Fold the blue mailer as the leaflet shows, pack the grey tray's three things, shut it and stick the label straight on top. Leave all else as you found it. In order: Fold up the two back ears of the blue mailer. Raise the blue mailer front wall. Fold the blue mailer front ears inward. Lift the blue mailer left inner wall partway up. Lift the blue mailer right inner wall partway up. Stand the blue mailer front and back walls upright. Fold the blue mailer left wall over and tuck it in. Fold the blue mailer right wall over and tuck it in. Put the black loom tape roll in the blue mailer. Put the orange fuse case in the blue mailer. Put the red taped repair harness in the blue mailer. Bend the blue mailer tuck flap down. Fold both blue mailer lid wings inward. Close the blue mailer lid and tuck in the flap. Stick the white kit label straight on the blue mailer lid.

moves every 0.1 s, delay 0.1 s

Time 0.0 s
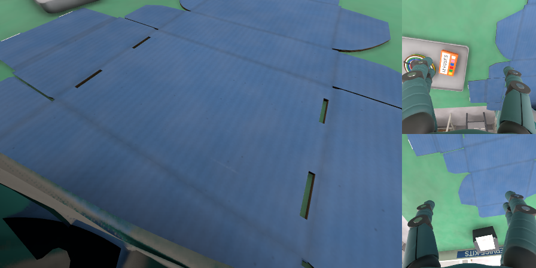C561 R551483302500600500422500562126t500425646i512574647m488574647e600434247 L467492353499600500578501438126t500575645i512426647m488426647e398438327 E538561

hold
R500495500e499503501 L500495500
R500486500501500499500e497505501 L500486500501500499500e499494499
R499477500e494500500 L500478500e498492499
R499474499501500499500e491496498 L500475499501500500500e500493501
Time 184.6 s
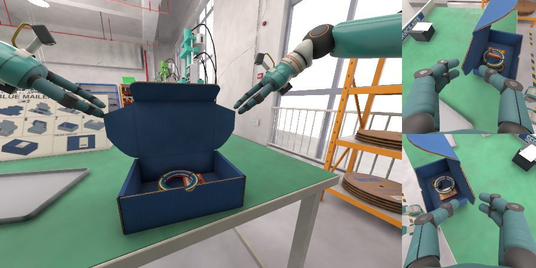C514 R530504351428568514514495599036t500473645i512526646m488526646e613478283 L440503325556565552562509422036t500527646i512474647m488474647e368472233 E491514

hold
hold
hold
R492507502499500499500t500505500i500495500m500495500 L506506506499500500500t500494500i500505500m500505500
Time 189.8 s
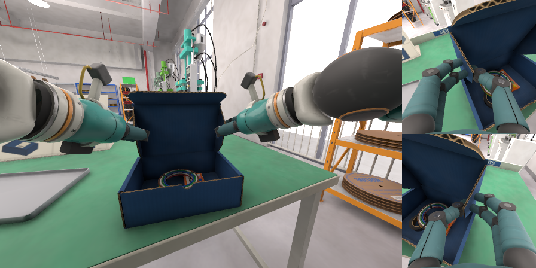C514 R514518333452531582581480555001t500494645i512517647m488508646e616504272 L463518321508532594597519485003t500506645i512481649m488491646e388513246 E491514

R498519490515497503500e499550462 L506516491515503505500e506537468
R501519492515497503500e498547457 L503516491515503505500e505533464
R504519494515498502500e496545452 L500516491516503505500e503529462
R506519495514499501500e492540451 L497516492515502505500e501520467
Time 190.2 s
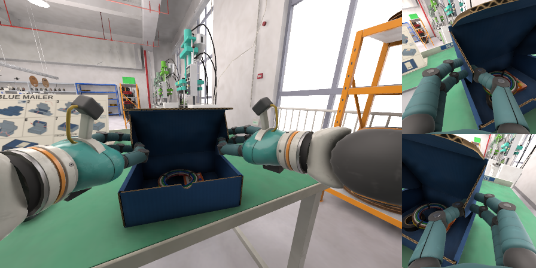C514 R516523329449508586582472551001t500494645i512516648m488507646e615525253 L464524317508509599596528490002t500506645i512483649m488492646e390528230 E491514

R504514498509499500500 L498511495509502504500e500509481
R501508500
Rt500513493i500484495
hold
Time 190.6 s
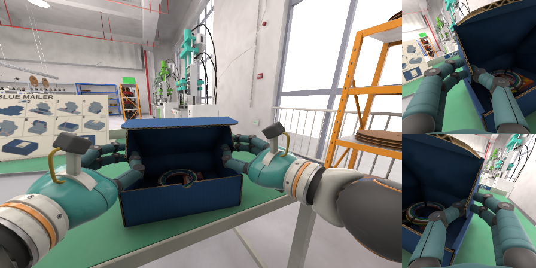C514 R517526328449498586582468548000t500494645i512514647m488507646e614531245 L463527315509498600594532492000t500506645i512485648m488493646e390530225 E491514

Lt500490495i500513496m500507497
Lt500497498i500504499m500502499
Lt500501500i500499500m500499500
Lt500502500i500498500m500498500
Lt500503500i500497500m500497500
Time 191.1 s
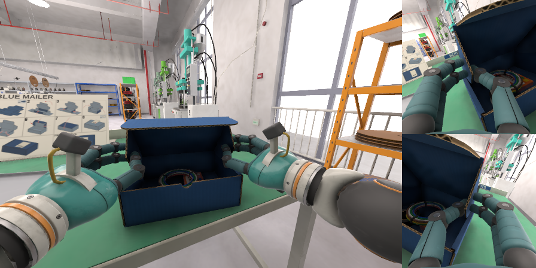C514 R517526328449498586582468548000t500494645i512514648m488507646e614531245 L463527315510498600594532491003t500507645i512484649m488492646e390530225 E491514

Lt500504500i500497500m500496500
Lt500513500i500491498m500487500
Lt500514500i500490497m500484500
Li500493497m500488500
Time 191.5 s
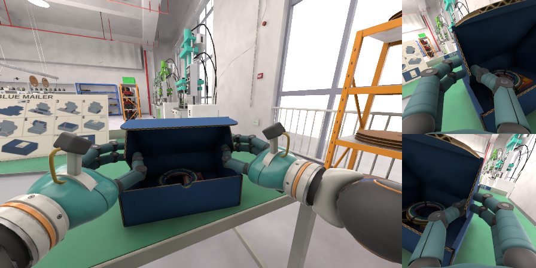C514 R517526328449498586582468548000t500494645i512514648m488507646e614531245 L463527315510498599594532491020t500516645i512477648m488483646e390530225 E491514

Li500501499m500497500
hold
Li500504501
hold
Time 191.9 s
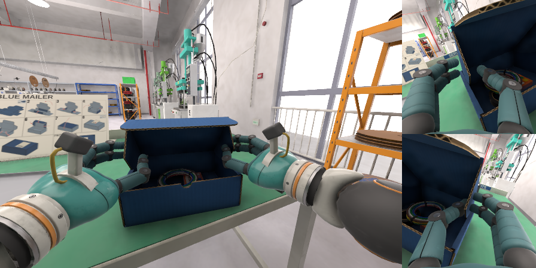C514 R517526328449498586582468548000t500494645i512514648m488507646e614531245 L463527315510498599594533491031t500524645i512475646m488476646e390530225 E491514

hold
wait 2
L500500499499501500500t500505501i500495500m500496501
L497498495494504502500
L494496491489508504500t500504500m500496500
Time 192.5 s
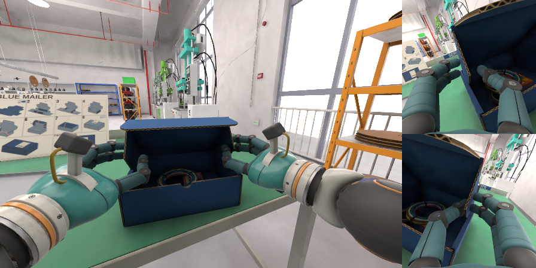C514 R517526328449498586582468548000t500494645i512514648m488507646e614531245 L463527314511500599594533489034t500526646i512475647m488475647e387528225 E491514

L493496489487511504500
L493496489486511504500
L494496489486511505500e473452506
L494496490486511505500t500504500i500496500m500496500e477455502
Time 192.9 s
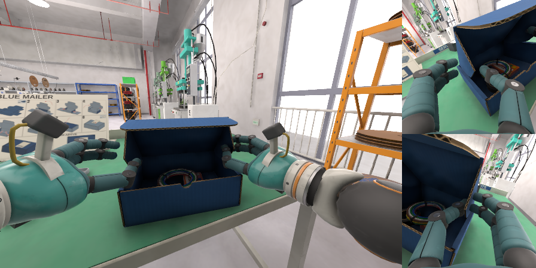C514 R517526328449498586582468548000t500494645i512514648m488507646e614531245 L461525310524518595589535471040t500529645i512472647m488472646e378515226 E491514

L493495493488509504500t500508500i500492500m500492500e488485485
L490493496492507503500e497512472
L488491497493507503500t500505500e499513475
L487489497492509504500e490485488
